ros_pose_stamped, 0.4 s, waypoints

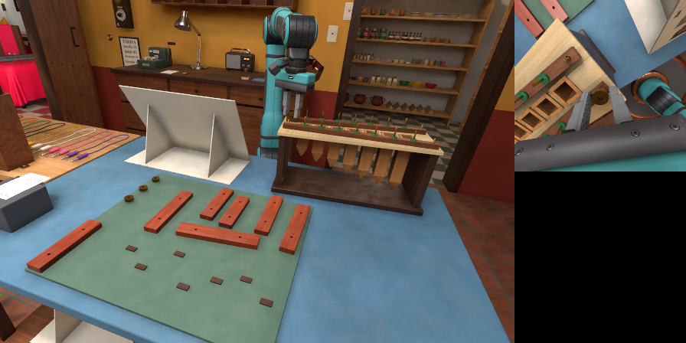R 491 37 1008, 1 0 -100, -62 -79 -1, 29. Base. Camera 1351 -55 1248, -88 -1 -47, -3 100 4
pose: {position: {x: 0.4907, y: 0.0366, z: 1.0082}, orientation: {x: -0.945, y: 0.326, z: -0.003, w: 0.003}}
gripper: {position: 0.0294}
base: {forward: 0.0000, left: 0.0000, turn_left: 0.000}

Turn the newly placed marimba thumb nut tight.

pose: {position: {x: 0.4905, y: 0.0372, z: 1.0082}, orientation: {x: -0.969, y: 0.247, z: 0.002, w: 0.000}}
